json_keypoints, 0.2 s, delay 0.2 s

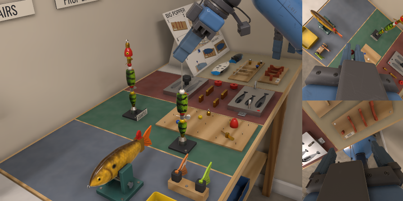R 496 32 122, 0 0 -100, 0 -100 0, 94. L 430 623 273, 40 47 -79, 76 -65 0, 12. Base. Camera -66 1063 489, 73 -51 -46, -59 -80 -6
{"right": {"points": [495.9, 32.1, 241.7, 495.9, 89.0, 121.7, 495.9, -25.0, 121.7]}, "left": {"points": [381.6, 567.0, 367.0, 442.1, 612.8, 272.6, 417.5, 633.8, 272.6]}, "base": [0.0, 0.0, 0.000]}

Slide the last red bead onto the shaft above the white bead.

{"right": {"points": [496.1, 32.1, 241.4, 496.1, 89.0, 121.4, 496.1, -25.0, 121.4]}, "left": {"points": [382.5, 567.1, 359.5, 441.4, 614.2, 265.1, 419.9, 632.6, 265.1]}}
